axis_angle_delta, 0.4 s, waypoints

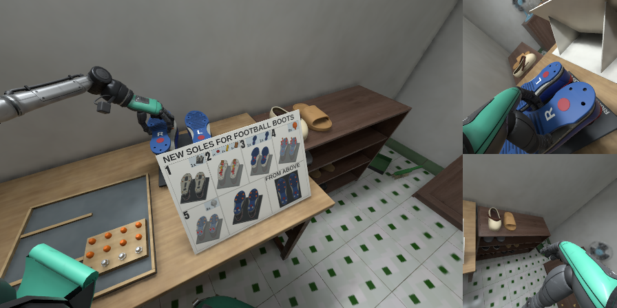R 481 -335 551, 0 0 -100, 100 0 0, 96, tips 15 -12 123, 21 106 124, 4 106 125, -13 107 122, -28 104 102. L 526 467 169, 6 3 -100, -59 81 -1, 51, tips 15 -14 125, 24 -78 125, 6 -82 125, -10 -42 56, -22 -42 51. Base. Head 20 39. Camera 128 29 556, 66 27 -70, 34 -94 -4

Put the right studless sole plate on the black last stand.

right position: -0.1 0.0 0.0
left position: 0.7 0.0 -1.0; rotation: 0.67 -0.74 -0.05 1.0; gripper: 3.6; thumb: 0.1 -2.2 -0.4; index: -0.1 1.2 -0.2; middle: 0.0 1.1 -0.2; ring: 0.0 0.0 0.0; little: 0.0 0.0 0.0
base: 0.0 0.0 0.0
